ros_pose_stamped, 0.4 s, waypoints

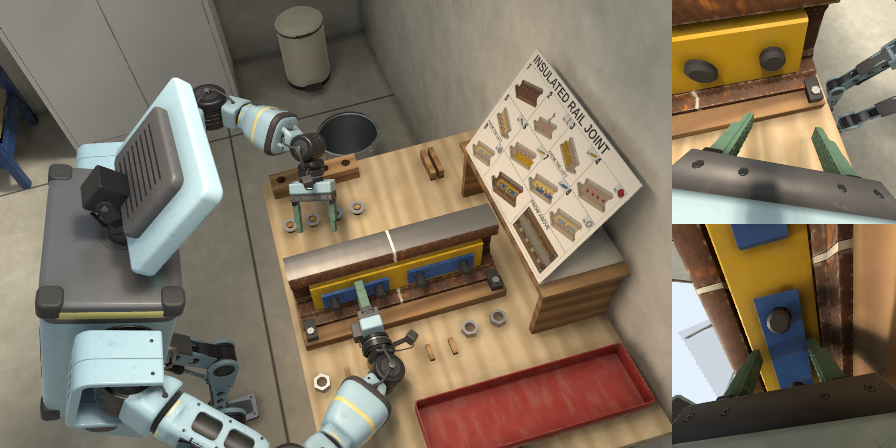R 532 -60 107, -1 100 -1, 1 -1 -100, 63. L 472 165 105, -14 -64 -76, -92 37 -14, 81. Base. Camera 456 -765 1316, 4 61 -79, 97 -22 -12
right_pose: {position: {x: 0.5321, y: -0.0602, z: 0.1073}, orientation: {x: -0.709, y: -0.006, z: -0.001, w: 0.705}}
right_gripper: {position: 0.0626}
left_pose: {position: {x: 0.4717, y: 0.1649, z: 0.1054}, orientation: {x: 0.505, y: -0.790, z: 0.248, w: 0.245}}
left_gripper: {position: 0.0814}
base: {forward: 0.0000, left: 0.0000, turn_left: 0.000}

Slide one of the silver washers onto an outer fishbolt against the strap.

right_pose: {position: {x: 0.5191, y: -0.0757, z: 0.1616}, orientation: {x: -0.699, y: -0.114, z: -0.112, w: 0.697}}
right_gripper: {position: 0.0607}
left_pose: {position: {x: 0.4384, y: 0.2136, z: 0.1101}, orientation: {x: 0.401, y: -0.897, z: 0.131, w: 0.132}}
left_gripper: {position: 0.0694}
